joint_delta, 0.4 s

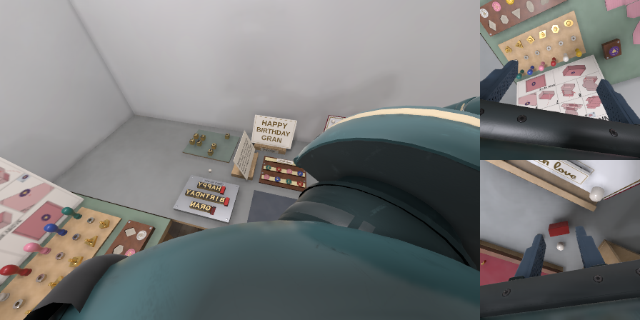R joints 61 115 -115 88 -69 40 -22, 90 -659 58, 1 0 -100, -31 -95 0, 43. L joints -28 123 35 93 119 -91 21, 433 392 400, 0 0 -100, 0 100 0, 110. Torso joints 469. Base. Head -41 49. Camera 88 -51 594, 49 -43 -75, -66 -75 0

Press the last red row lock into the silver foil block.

R499487479493510478501500 L500501500499501499500500 B500500500
